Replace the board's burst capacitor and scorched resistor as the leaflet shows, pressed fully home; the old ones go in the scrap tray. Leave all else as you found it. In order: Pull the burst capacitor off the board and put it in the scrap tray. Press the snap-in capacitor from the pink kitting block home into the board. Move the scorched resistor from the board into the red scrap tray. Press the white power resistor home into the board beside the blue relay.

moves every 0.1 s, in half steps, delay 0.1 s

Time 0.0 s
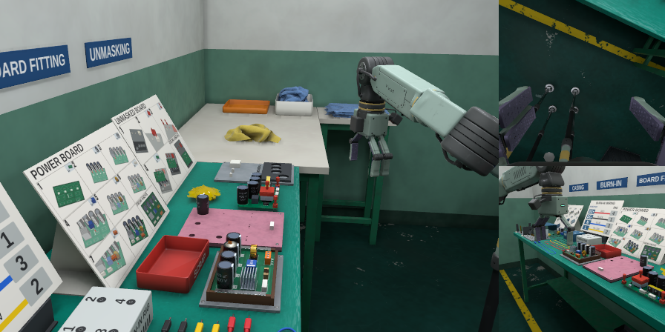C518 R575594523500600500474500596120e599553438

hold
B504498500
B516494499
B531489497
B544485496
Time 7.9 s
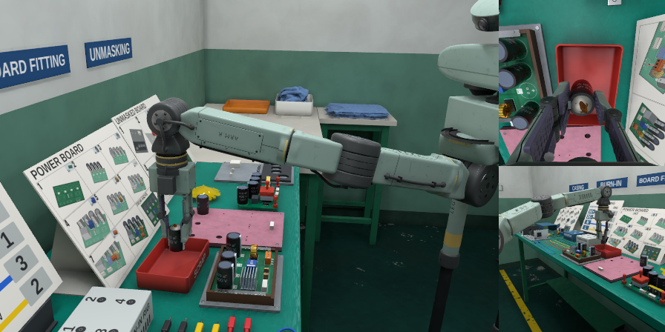C518 R460613466501600500402501517033e548568453

R498552498500500500500
R500534500
R500520502
hold
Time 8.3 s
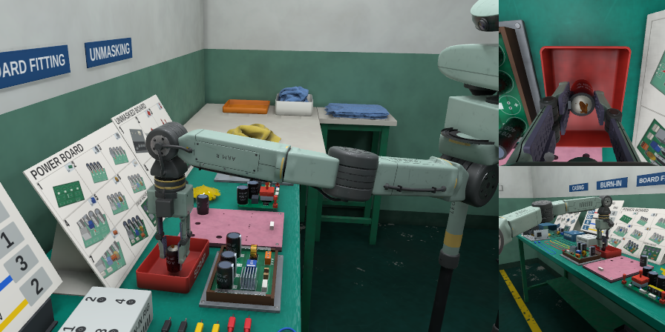C518 R459625466500600500402500518033e547574451

R500504500
hold
hold
R502500500500500500515
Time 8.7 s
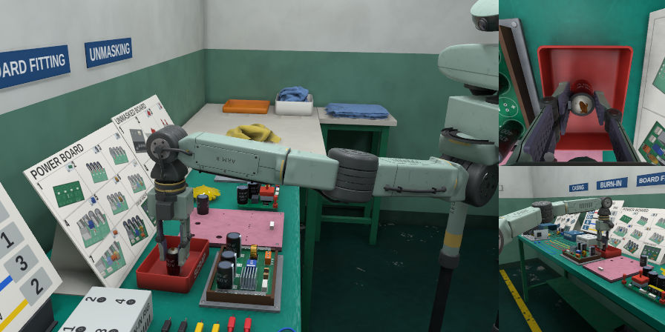C518 R459625466500600500402500518033e547574451

hold
R500500500
hold
hold
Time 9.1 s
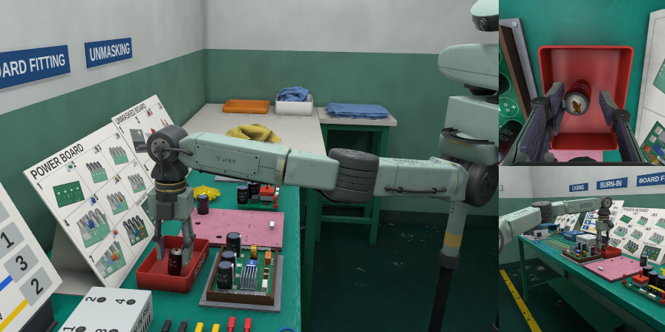C518 R459625466500600500402500518048e548574451

hold
R500472500500500500504
R500444502500496500500
R503434516500482500500
R505442537500466500500
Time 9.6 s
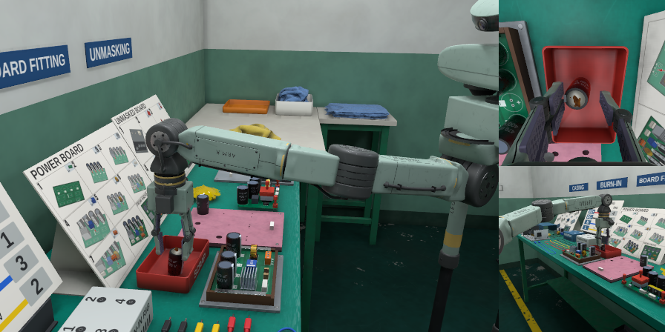C518 R459618467500600500401500515052e547569453

R506462565500448500500
R510476593500430500500
R510490609500418500500
R510498611500412500500
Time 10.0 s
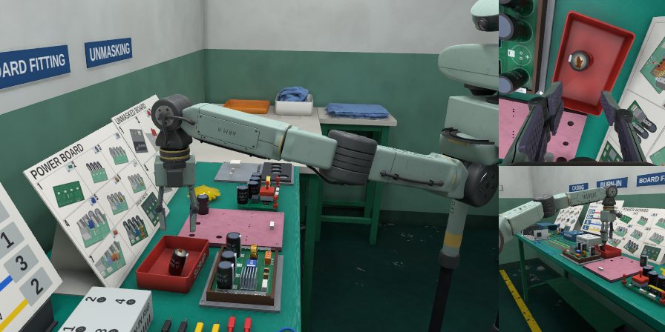C518 R461611479500600500402500481052e546566457

R512502612500410500500
R514502614500406500500
R512500612500404500500
R512500612500404500500
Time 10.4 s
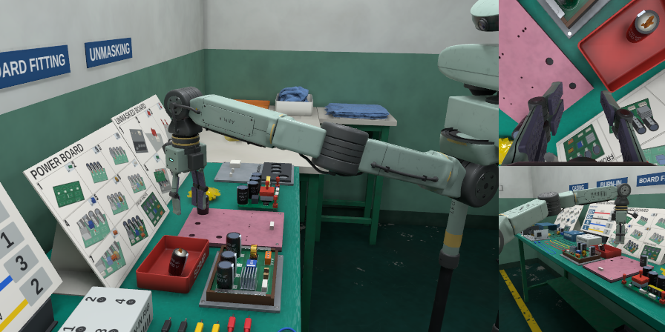C518 R463611503500600500433500425052e544564465

R512502612500410500500
R512502610500416500500
R511506599500428500500
R508510585500442502500
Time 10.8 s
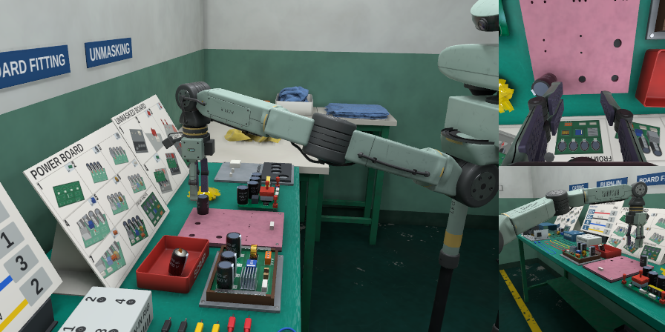C518 R466611529501600500500500400052e540563481

R507518559502462502500
R503520534502478500500
R501514514
R501506506500498500500
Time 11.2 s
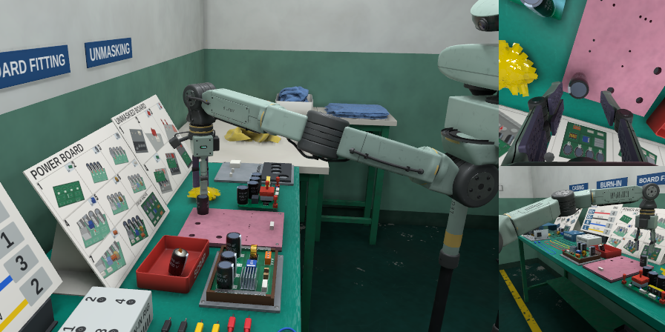C518 R468614540500600500525500403052e539564486

hold
hold
R498520500500500500494
R498542500
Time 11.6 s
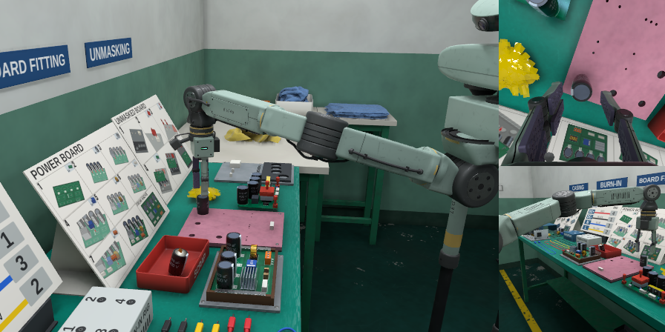C518 R468615541500600500526500403052e539564486

R500548500500502500500e497514490
R500536498e499508492
R500520500
hold
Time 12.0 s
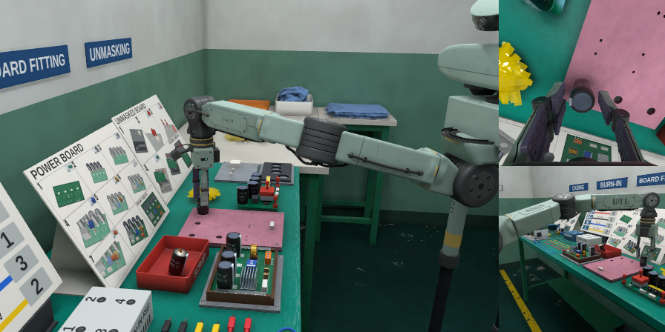C518 R468624541500600500525500403046e538567485

hold
R500500500500500500460
R500500500500500500460
R500500500500500500460
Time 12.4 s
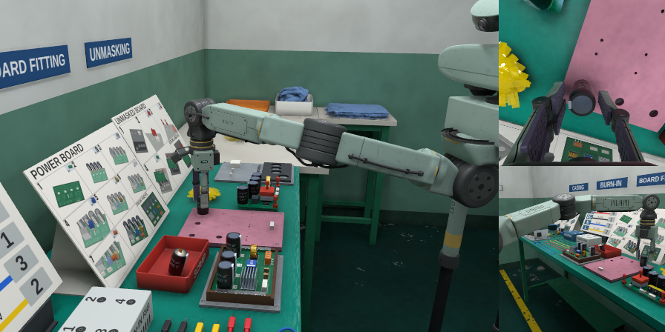C518 R468624541500600500525500403041e538567485

R500500500500500500460
hold
hold
hold
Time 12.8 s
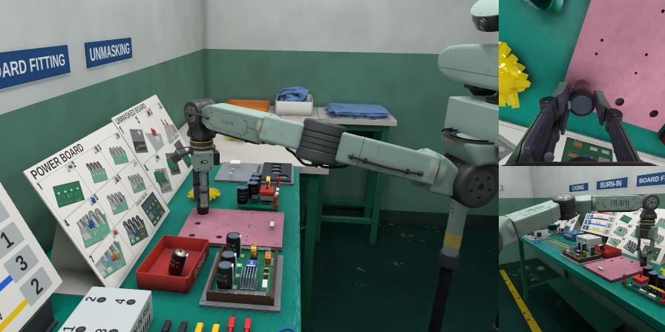C518 R468624541500600500525500403033e538567485

hold
hold
hold
R500486496
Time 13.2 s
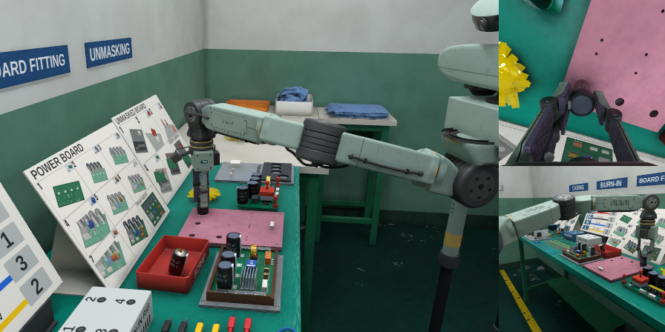C518 R468624541500600500525500403033e538567485

R503470490500506500500
R509452469502524500500
R519446445500542500500
R525450422500556500500
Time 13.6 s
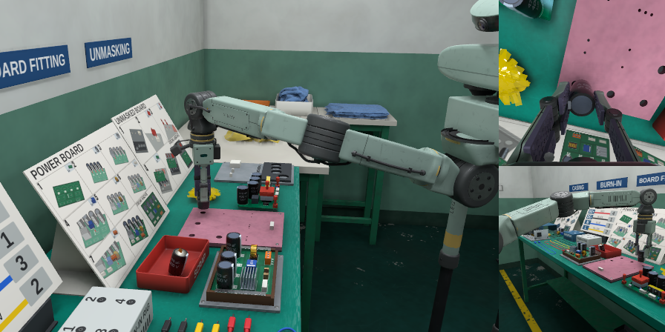C518 R469616534499600500508500400033e541563478

R531464406500564498500
R531470396500572498500
R531472398500576498500
R531472400500580498500
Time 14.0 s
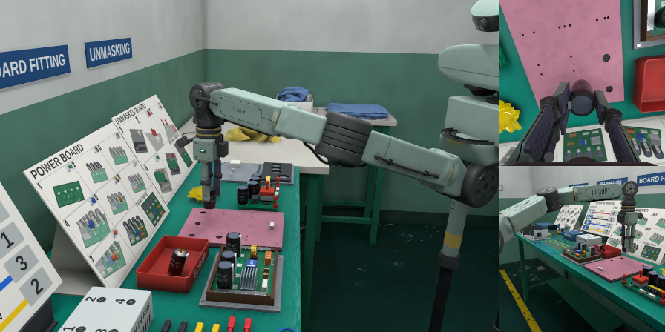C518 R476609514499600500459500409033e548559460

R533474397500582498500
R533474399500582500500
R531474400500580500500
R531474398498578500500
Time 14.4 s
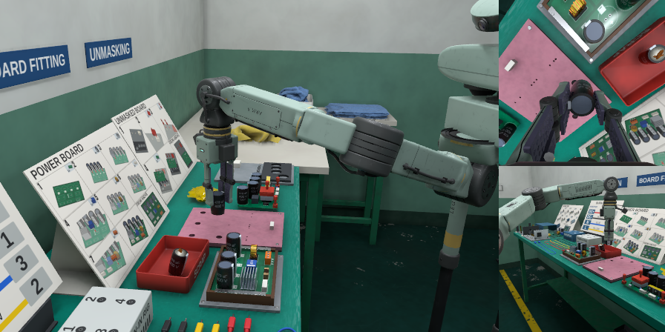C518 R482604495499600501418500442033e555559447

R531476398498574498500
R530486408500564498500
R525498418500556498500
R520522440500546500500
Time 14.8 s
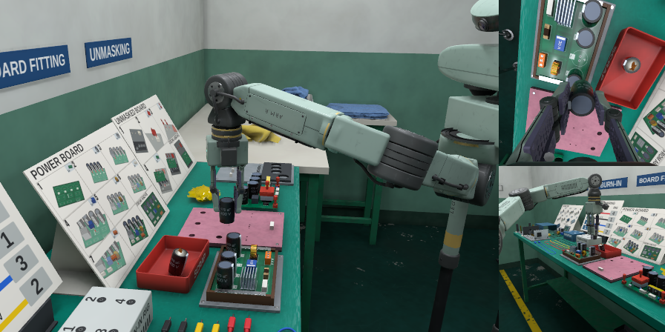C518 R488600474500600501401500489033e565560434

R512544461498534500500
R506564482498518500500
R500572496500506500500
R500564500
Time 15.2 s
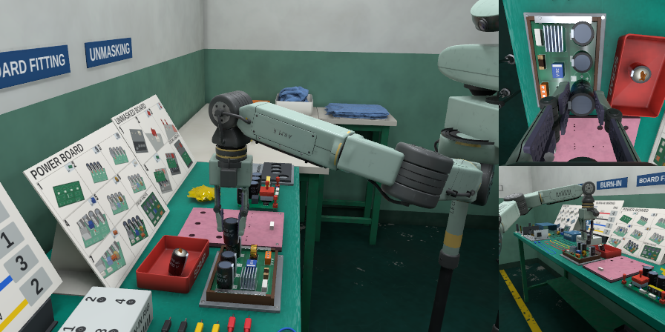C518 R490612467500600500401500510033e570567427

R500542500
R502520500500500500500
R500506500
hold
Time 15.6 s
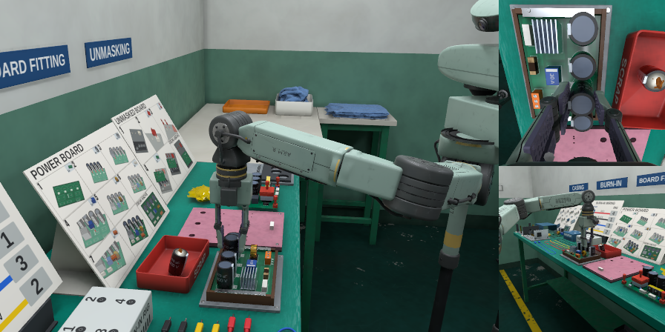C518 R490618467500600500401500510033e570570426

hold
R500508502
R500516502500498500500
R500518500
R500514500
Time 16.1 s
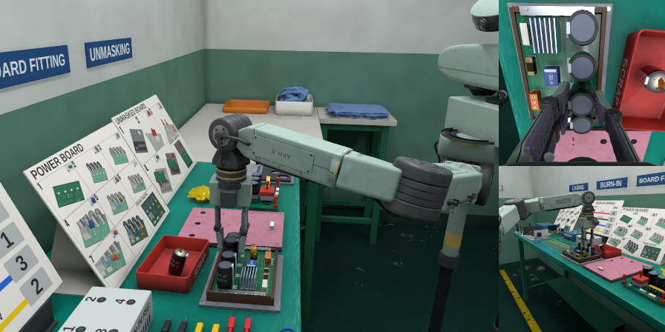C518 R490620467500600500400500510033e570571425

hold
R500502500
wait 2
R500510500
R500520500
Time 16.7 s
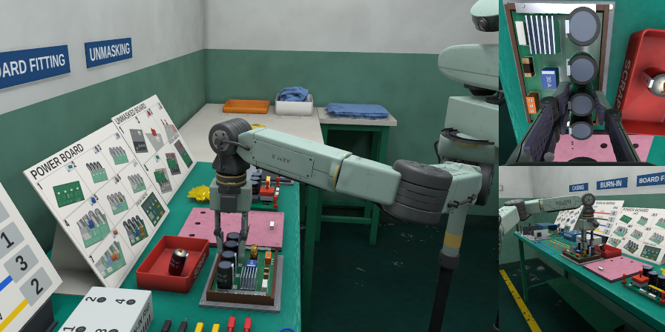C518 R490621467500600500400500509033e570572425

R500526500
R500532500
R500532500
hold
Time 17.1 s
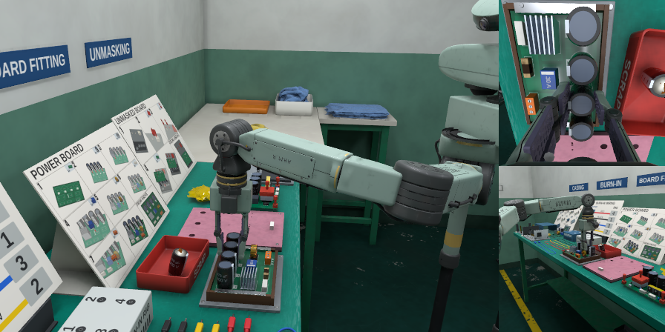C518 R490622467499600500400499509033e570572425

R500522500
R500510500
R500502500
R500496502
R500494502
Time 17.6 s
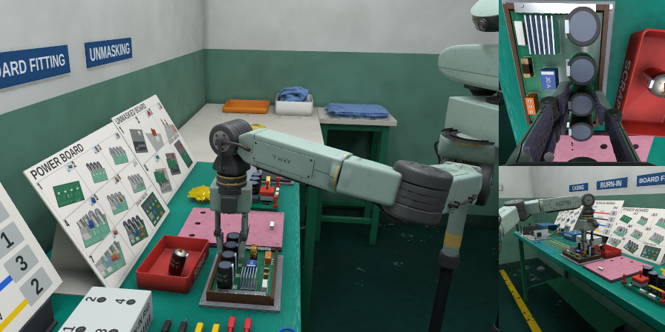C518 R490622467499600500400499509033e570572425

R500494500500500498500
hold
hold
R500498500500500500510
R500500500500500500508
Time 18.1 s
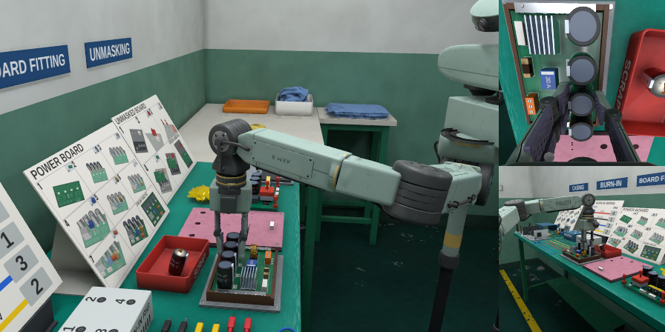C518 R490622467500600500400500509033e570572425

hold
hold
hold
hold
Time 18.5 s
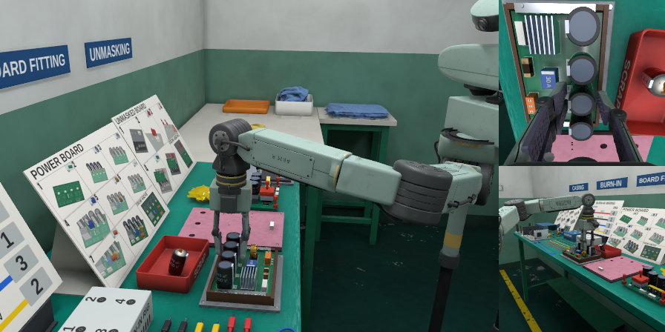C518 R490622467500600500400500509041e570572425

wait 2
R502474500
R504450498500500500475
R515444493
R530458483
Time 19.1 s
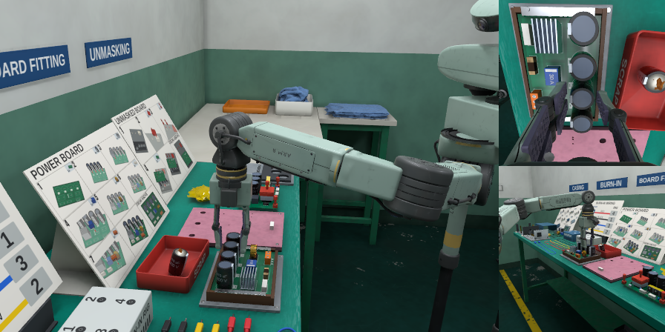C518 R491615467500600500400500509037e571568425

R553482469500502498500
R570506458
R570528460
R559540467
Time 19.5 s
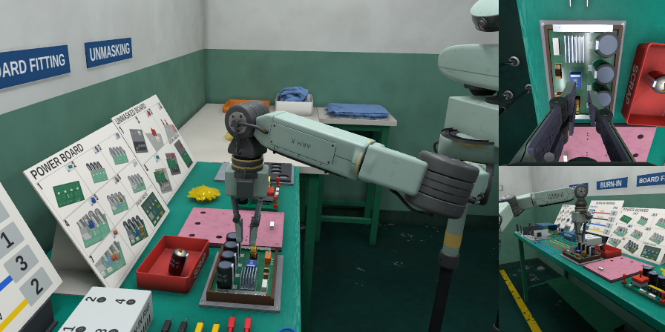C518 R502613460500600500401500510016e583568417

R538542479
R517536489
R504522496
hold
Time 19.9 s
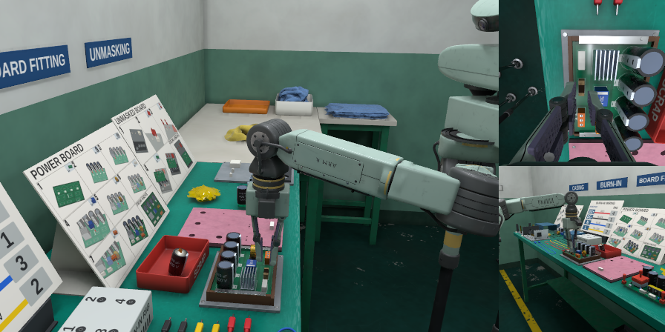C518 R509621456500600500401500510016e588572414

hold
hold
R500516502
R500532502
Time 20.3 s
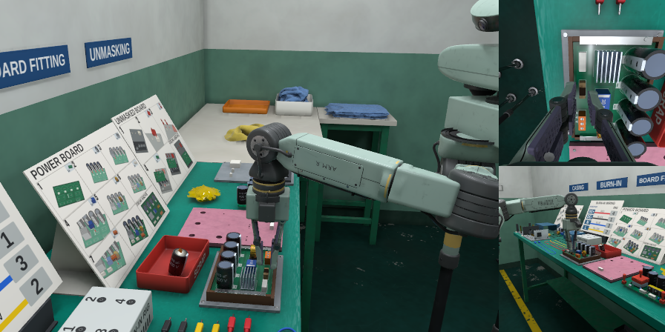C518 R509622456500600500401500510016e588572414

R500534500
R500526500
R500514500
hold
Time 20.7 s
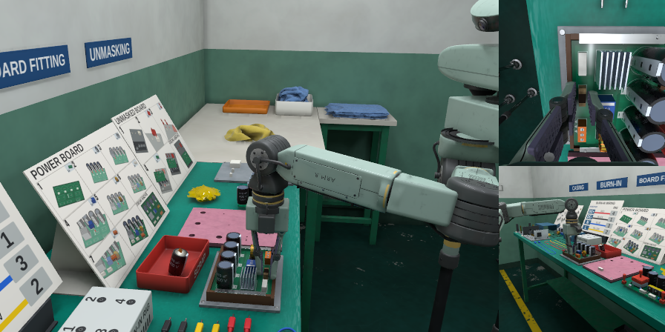C518 R509627456500600500401500510016e588575413

hold
R500500500500500500484
hold
hold
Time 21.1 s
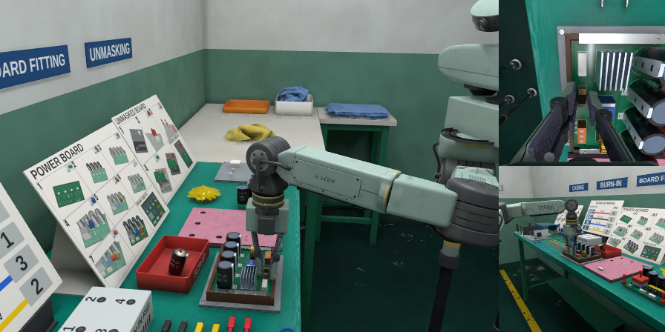C518 R509628456500600500401500510013e588575413

hold
hold
hold
hold
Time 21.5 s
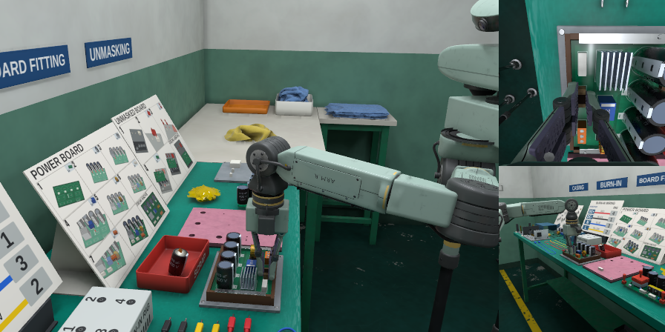C518 R509628456500600500401500510009e588575413

hold
hold
hold
R500494500
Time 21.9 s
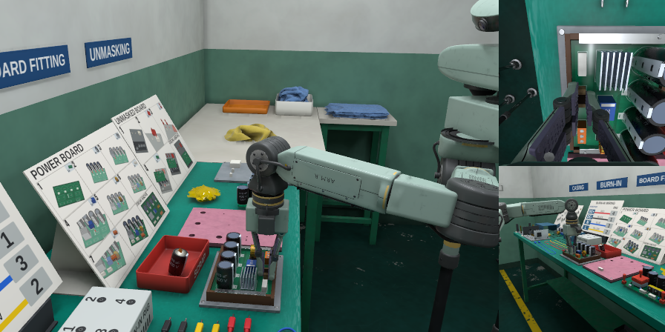C518 R509628456500600500401500510009e588575413

R500488500
R500482500
R500478500
R500470500
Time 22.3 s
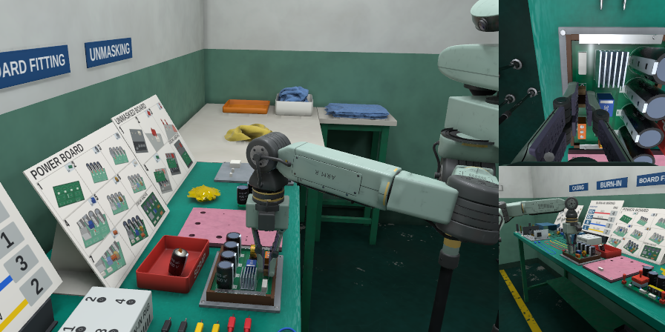C518 R509624456500600500401500510009e588573413

R500466500
R500478500
hold
hold
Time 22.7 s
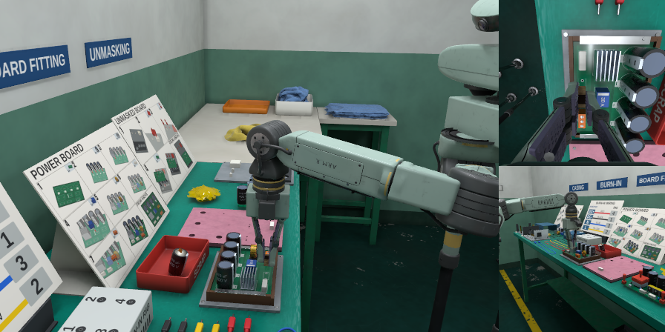C518 R509620456500600500401500510009e588571414

hold
R496478502
R487458507498502500500
R464454519
R441466531500504500500
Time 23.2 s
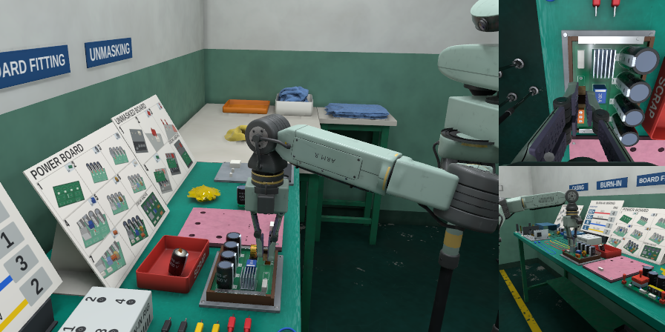C518 R508615457500600500401500511009e587569415

R422482541
R413496546500504502500
R407504550
R405506550500504504500
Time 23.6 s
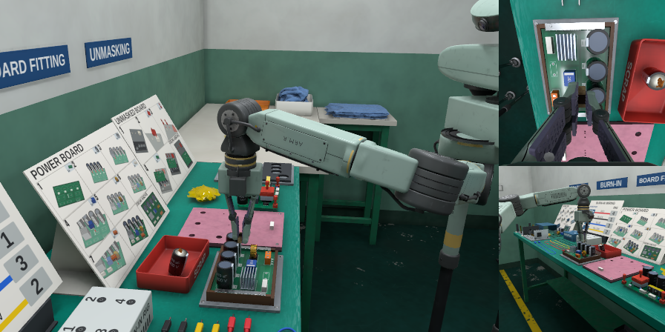C518 R493611465501600500401501513009e572566425

R407508548500504502500
R409510548500504502500
R418524543498504502500
R433538534498504504500
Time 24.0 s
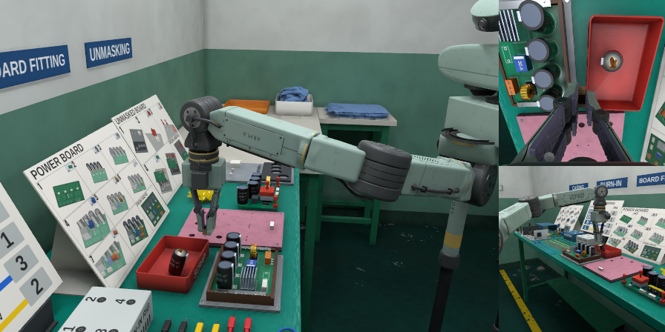C518 R474612476501600500401501516009e555568441

R458554520
R479564508
R494566501
R498556498
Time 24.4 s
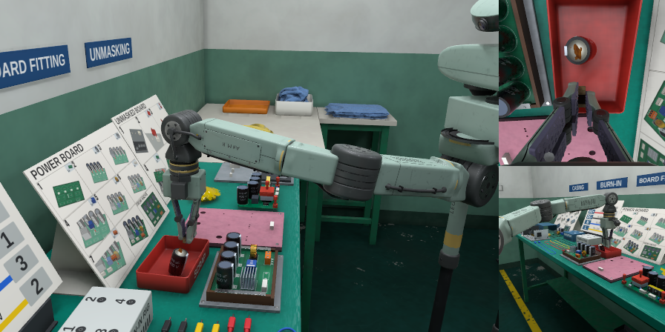C518 R464624481500600499402500518009e548574450

R500540498
R500524500
hold
R500504500
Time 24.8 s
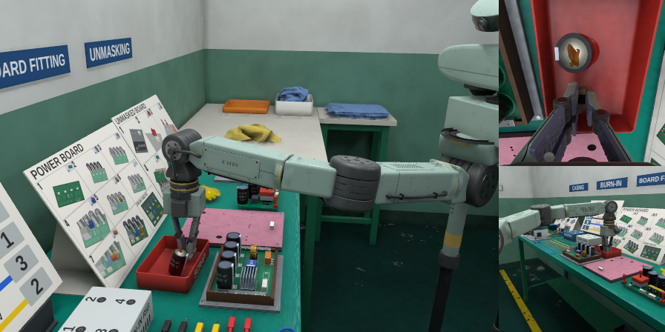C518 R464631481500600499402500518009e548577449

hold
hold
R500500500500500500513
hold
hold
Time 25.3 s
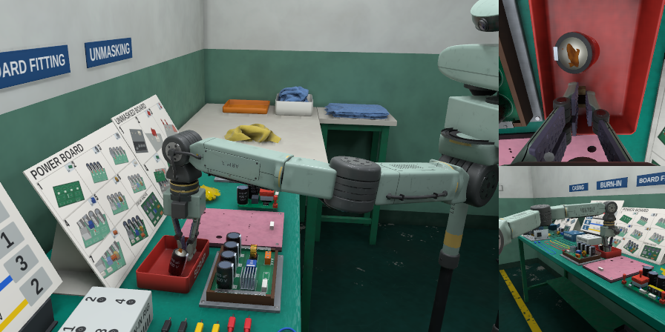C518 R464631481499600500402500518012e548577448

hold
hold
hold
hold
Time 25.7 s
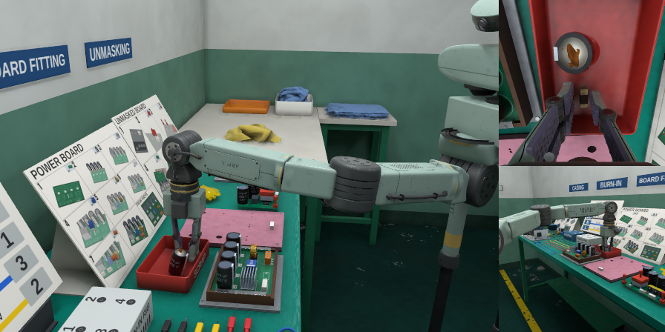C518 R464631481499600500402500518022e548577448

hold
R500472500
R502444502
R513432509
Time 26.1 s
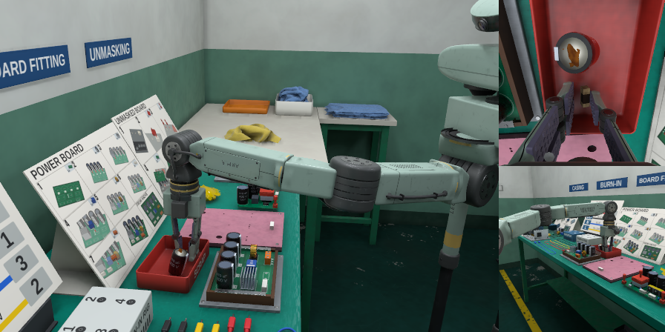C518 R464628481499600500402499518022e548575449

R528444521
R553464537500498498500
R573480555
R587496564500496500500
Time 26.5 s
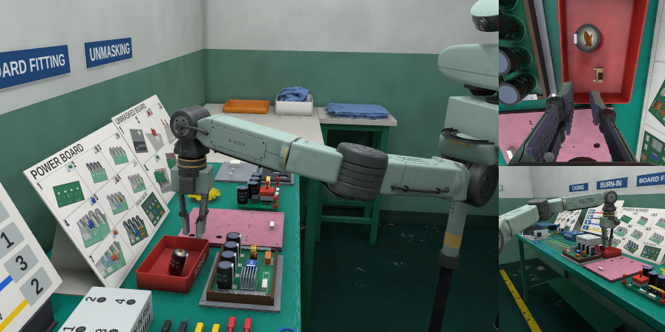C518 R470618485499600499401500517022e551570447

R590504566
R594508567502496498500
R594506569502496498500
R594506569502496498500
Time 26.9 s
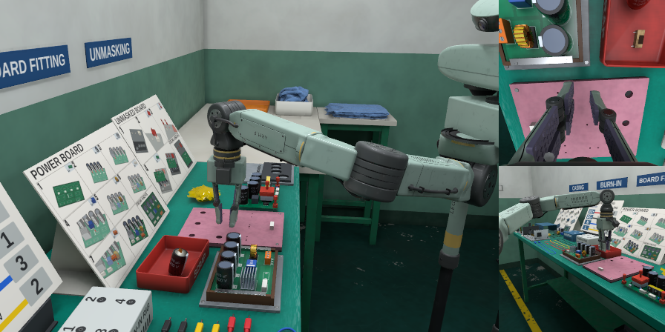C518 R491618500499600499401499514022e558567439

R590508566500496496500
R585512562
R573516555502498498500
R551520539
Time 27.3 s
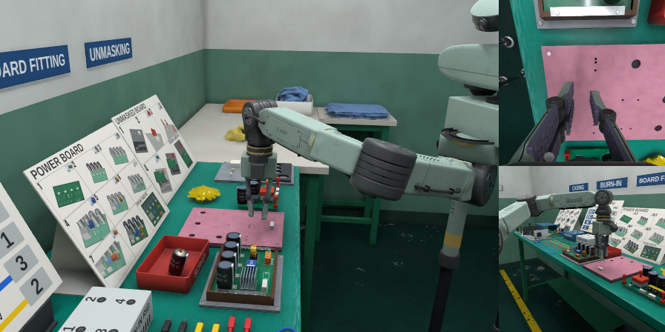C518 R510620514500600499401500512022e558566438

R532522523e494514501
R515516511
hold
hold
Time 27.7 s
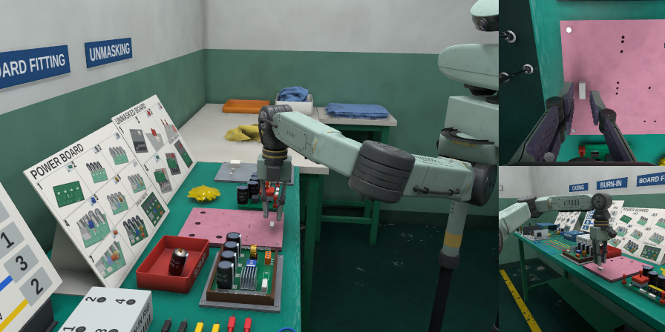C518 R516623518500600500401500512022e558568438

hold
R498518500500498500496
R498534500500496500500
R500536500
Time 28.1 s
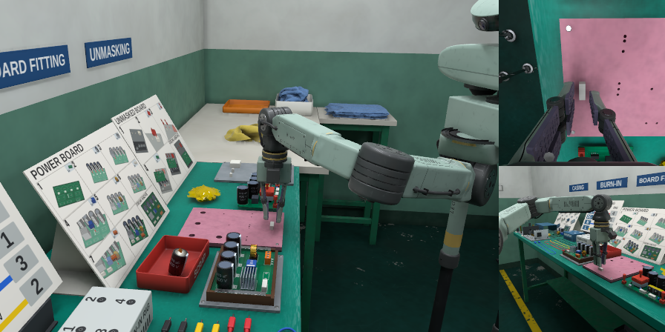C518 R516627518500600500401500510018e557569438

R500526500
R500514502
hold
hold
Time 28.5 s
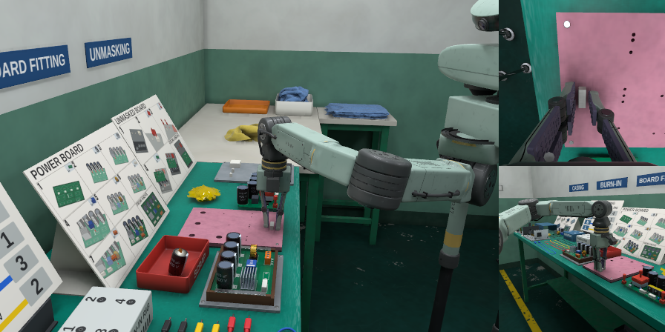C518 R516630518500600500401500510018e557571438

R500500498500500500482
hold
hold
hold
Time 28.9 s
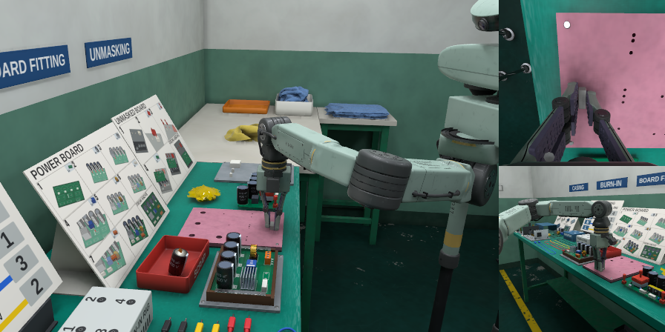C518 R516630518500600500401500510010e557571438

hold
hold
hold
hold
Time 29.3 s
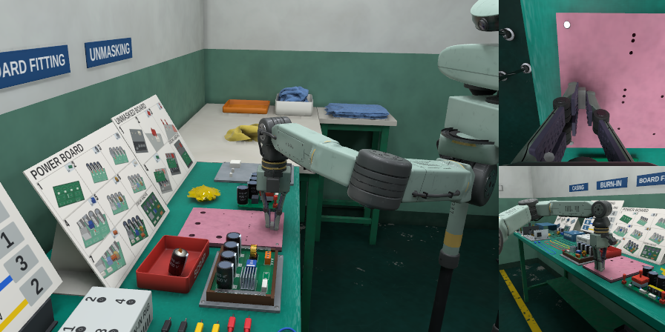C518 R516630518500600500401500510009e557571438

hold
hold
R500486500
R500470498
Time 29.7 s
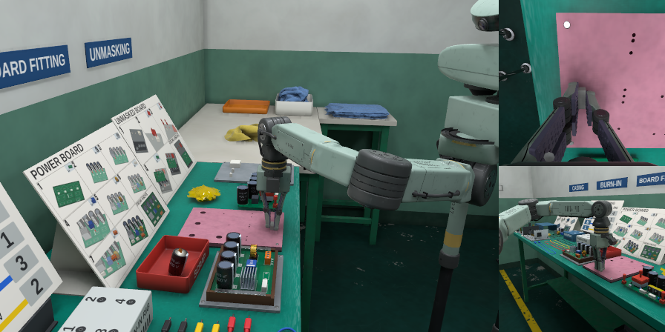C518 R516630518500600500401500510009e557570438

R497454486
R497446468
R494452437
R492462411
